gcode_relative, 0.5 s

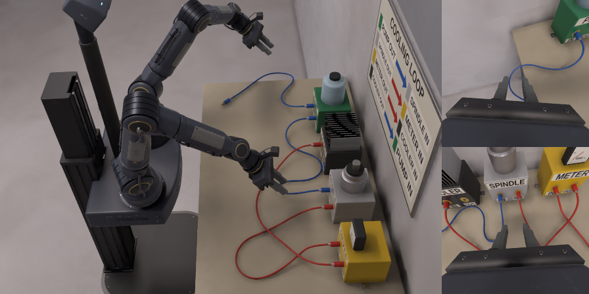R 531 -237 136, 64 -3 -77, -5 -100 0, 32. L 538 496 136, 68 -8 -73, -29 -94 -17, 29. Base. Camera 413 -1264 1386, -4 69 -72, 100 0 -6

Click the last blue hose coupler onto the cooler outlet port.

T1 G91 G1 X0.3 Y-4.2 Z-0.6 A0.0 B0.0 C-0.2 S32.3
T2 G91 G1 X-24.7 Y-27.6 Z-1.4 A-1.2 B1.0 C-20.2 S29.2
